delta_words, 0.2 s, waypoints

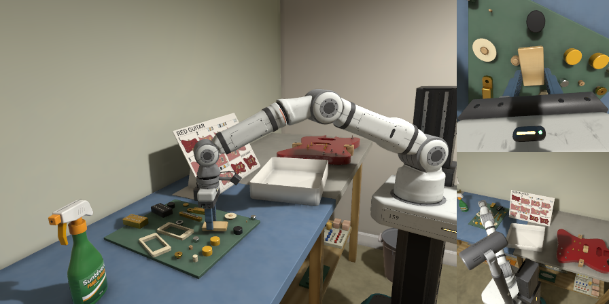R -78 462 874, 0 100 0, -14 0 -99, 41. Base. Camera 501, -1 26 96, 100 5 0

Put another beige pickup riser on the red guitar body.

R right 9 up 32 away 18 cw 1 close 4 B500500500
